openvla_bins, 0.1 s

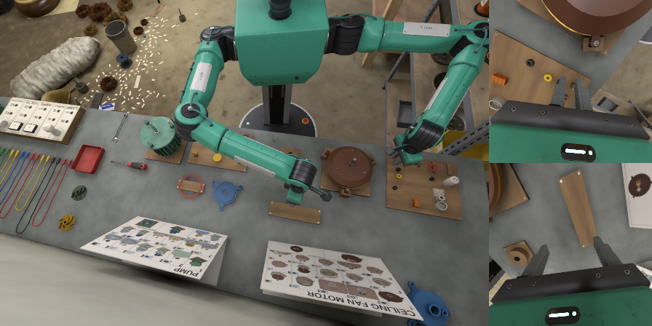R 189 114 883, 12 38 92, -38 87 -31, 80. L 599 -13 955, 11 38 92, -11 -91 39, 17. Base. Camera 1810, -12 -38 -92

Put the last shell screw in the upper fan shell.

128 128 128 128 128 128 186 137 126 135 129 129 131 39 128 128 128
